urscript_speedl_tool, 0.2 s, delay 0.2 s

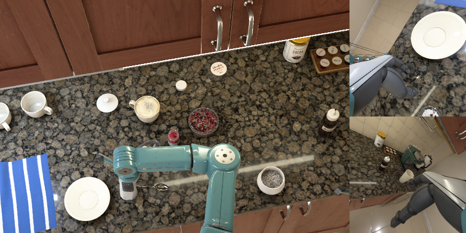R 466 1293 452, 0 100 0, 57 0 82, 96, tips 15 -12 123, 21 106 124, 4 106 125. L -196 1538 578, 6 84 54, 3 -54 84, 46, tips 15 -19 124, 22 -82 126, 4 -78 126. Camera 1579, -3 88 47, 100 4 0

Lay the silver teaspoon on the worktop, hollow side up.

speedl(in_tool([0.000, 0.000, 0.000, 0.00, 0.00, 0.00]), a=5) # right
rq_move(0) # right
set_thumb([0.000, 0.000, 0.000]) # right
set_index([0.000, 0.000, 0.000]) # right
set_middle([0.000, 0.000, 0.000]) # right
speedl(in_tool([-0.007, 0.083, -0.130, 0.00, 0.00, 0.00]), a=5) # left
rq_move(144) # left
set_thumb([0.000, 0.000, 0.000]) # left
set_index([0.001, 0.005, 0.000]) # left
set_middle([-0.004, 0.005, -0.003]) # left
